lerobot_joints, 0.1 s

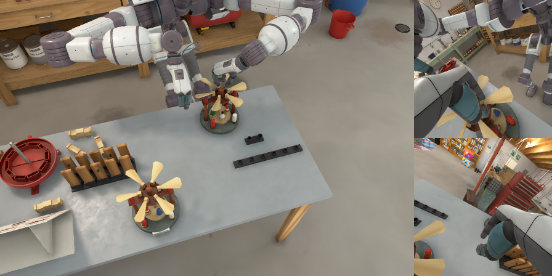R joints 151 57 -97 128 71 -90 85, 655 -204 273, 4 -1 -100, 96 -27 4, 7, tips 21 39 154, 23 78 155, 9 54 93. L joints 134 41 -90 109 131 -72 -54, 578 12 214, -4 1 -100, 50 87 -1, 8, tips 22 -39 152, 23 -78 154, 9 -57 81. Torso joints 324. Base. Camera 1475 -479 1299, -50 23 -83, 42 91 0
{"right_j1.pos": 150.6, "right_j2.pos": 57.3, "right_j3.pos": -97.3, "right_j4.pos": 128.4, "right_j5.pos": 71.1, "right_j6.pos": -90.0, "right_j7.pos": 85.4, "right_grip.pos": 6, "right_thumb_x.pos": 21.4, "right_thumb_y.pos": 38.6, "right_thumb_z.pos": 153.6, "right_index_x.pos": 23.5, "right_index_y.pos": 78.0, "right_index_z.pos": 155.1, "right_middle_x.pos": 8.6, "right_middle_y.pos": 54.4, "right_middle_z.pos": 92.6, "left_j1.pos": 134.1, "left_j2.pos": 40.8, "left_j3.pos": -89.6, "left_j4.pos": 109.2, "left_j5.pos": 130.8, "left_j6.pos": -72.3, "left_j7.pos": -54.3, "left_grip.pos": 7, "left_thumb_x.pos": 22.5, "left_thumb_y.pos": -39.0, "left_thumb_z.pos": 152.4, "left_index_x.pos": 23.4, "left_index_y.pos": -78.3, "left_index_z.pos": 154.3, "left_middle_x.pos": 8.7, "left_middle_y.pos": -56.5, "left_middle_z.pos": 80.9, "t1.pos": 324.1, "forward.pos": 0.0, "left.pos": 0.0, "turn_left.pos": 0.0}

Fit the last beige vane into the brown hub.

{"right_j1.pos": 150.5, "right_j2.pos": 57.3, "right_j3.pos": -97.4, "right_j4.pos": 128.4, "right_j5.pos": 71.0, "right_j6.pos": -90.1, "right_j7.pos": 85.4, "right_grip.pos": 6, "right_thumb_x.pos": 21.6, "right_thumb_y.pos": 38.7, "right_thumb_z.pos": 153.6, "right_index_x.pos": 23.0, "right_index_y.pos": 78.5, "right_index_z.pos": 154.4, "right_middle_x.pos": 8.6, "right_middle_y.pos": 54.4, "right_middle_z.pos": 92.8, "left_j1.pos": 133.2, "left_j2.pos": 44.8, "left_j3.pos": -87.6, "left_j4.pos": 114.6, "left_j5.pos": 126.1, "left_j6.pos": -65.9, "left_j7.pos": -56.3, "left_grip.pos": 9, "left_thumb_x.pos": 22.0, "left_thumb_y.pos": -35.9, "left_thumb_z.pos": 152.7, "left_index_x.pos": 23.4, "left_index_y.pos": -79.2, "left_index_z.pos": 155.4, "left_middle_x.pos": 8.7, "left_middle_y.pos": -54.3, "left_middle_z.pos": 88.3, "t1.pos": 324.0, "forward.pos": 0.0, "left.pos": 0.0, "turn_left.pos": 0.0}
